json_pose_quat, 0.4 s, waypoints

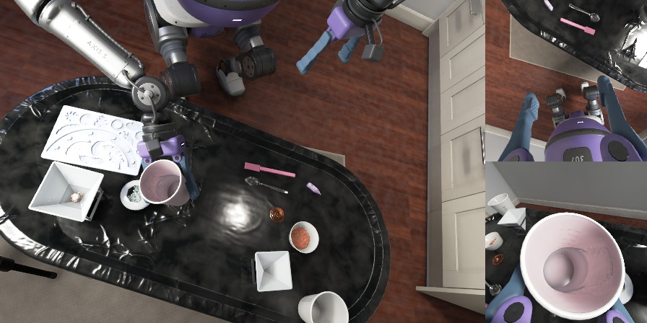R 619 -421 665, 84 -13 -52, -38 -83 -41, 86. L 512 -46 853, 0 0 -100, 0 -100 0, 100. Camera 763 -483 1270, -23 36 -90, 42 87 24
{"right": {"position": [0.619, -0.421, 0.665], "rotation": [0.084, -0.827, 0.276, -0.483], "gripper": 0.086}, "left": {"position": [0.512, -0.046, 0.853], "rotation": [0.000, -1.000, 0.000, 0.000], "gripper": 0.100}}

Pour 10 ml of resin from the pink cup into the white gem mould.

{"right": {"position": [0.649, -0.358, 0.655], "rotation": [0.016, -0.868, 0.167, -0.468], "gripper": 0.085}}
